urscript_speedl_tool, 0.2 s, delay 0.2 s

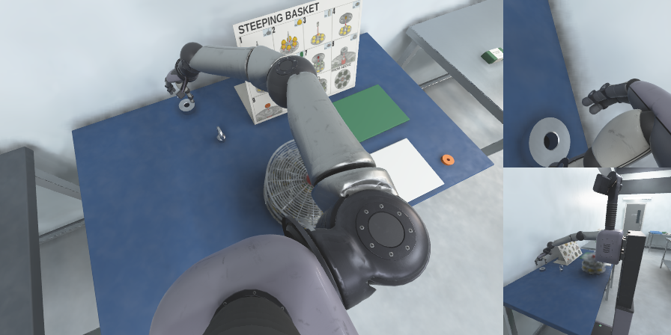R -235 574 507, 1 100 0, -87 1 50, 69, tips 13 -2 104, 20 80 105, 6 80 105, -8 34 56. Base. Head -24 67. Camera 646, 0 92 39, 100 0 0

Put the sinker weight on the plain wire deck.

speedl(in_tool([-0.001, -0.006, 0.103, -0.02, -0.03, 0.00]), a=5)
rq_move(36)
set_thumb([0.000, 0.000, 0.000])
set_index([0.000, 0.000, 0.000])
set_middle([0.000, 0.000, 0.000])
set_ring([0.000, 0.000, 0.000])
set_base([0.000, 0.000, 0.00])
set_head([0.00, 0.00])
